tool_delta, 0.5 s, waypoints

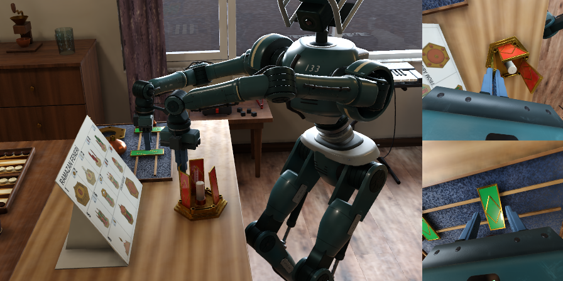R -256 824 1761, 0 100 1, 6 1 -100, 56. L -111 747 1423, 1 100 -1, 94 -1 -34, 4. Base. Camera 880, -1 42 91, 100 3 0

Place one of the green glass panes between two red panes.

L500500507500500500496 B500500500
